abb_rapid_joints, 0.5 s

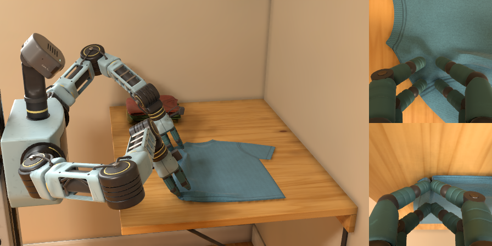R joints 108 47 -97 128 -107 83 172, 463 -125 32, 50 -1 -87, 1 100 0, 0, tips 18 -7 129, 19 7 129, -19 6 129, -19 -5 129. L joints 130 51 -125 122 -96 65 -21, 494 186 24, 45 -1 -89, -1 -100 0, 12, tips 19 14 131, 19 -14 131, -19 -13 131, -19 14 131. Torso joints 463. Base. Camera 223 -1475 835, 16 90 -39, 98 -17 1
T_ROB_R: MoveAbsJ [107.6,47.1,-96.9,127.7,-106.7,83.0,172.3], vmax, fine, tool0;
T_ROB_R: g_MoveTo 0.0;
T_ROB_R: Set_thumb [18.2,-7.1,129.3];
T_ROB_R: Set_index [18.6,7.3,129.2];
T_ROB_R: Set_middle [-18.6,5.5,129.3];
T_ROB_R: Set_ring [-18.6,-4.9,129.3];
T_ROB_L: MoveAbsJ [130.4,51.3,-124.6,122.2,-95.7,64.8,-20.8], vmax, fine, tool0;
T_ROB_L: g_MoveTo 12.0;
T_ROB_L: Set_thumb [18.6,14.1,131.2];
T_ROB_L: Set_index [18.6,-14.1,130.8];
T_ROB_L: Set_middle [-18.6,-12.8,130.8];
T_ROB_L: Set_ring [-18.6,13.9,130.9];
Set_torso [462.8];
Set_base [0.0,0.0,0.0];

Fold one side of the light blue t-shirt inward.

T_ROB_R: MoveAbsJ [107.6,47.1,-96.9,127.6,-106.6,83.0,172.3], vmax, fine, tool0;
T_ROB_R: Set_thumb [18.2,3.9,124.2];
T_ROB_R: Set_index [18.6,-9.9,120.1];
T_ROB_R: Set_middle [-18.6,-11.8,119.2];
T_ROB_R: Set_ring [-18.6,12.4,119.2];
T_ROB_L: MoveAbsJ [130.6,55.8,-125.6,122.1,-96.5,65.3,-25.2], vmax, fine, tool0;
T_ROB_L: g_MoveTo 11.9;
T_ROB_L: Set_thumb [18.6,14.6,130.8];
T_ROB_L: Set_index [18.6,-14.3,130.9];
T_ROB_L: Set_middle [-18.6,-15.3,131.8];
T_ROB_L: Set_ring [-18.6,13.2,131.1];
Set_base [0.0,-0.1,0.0];
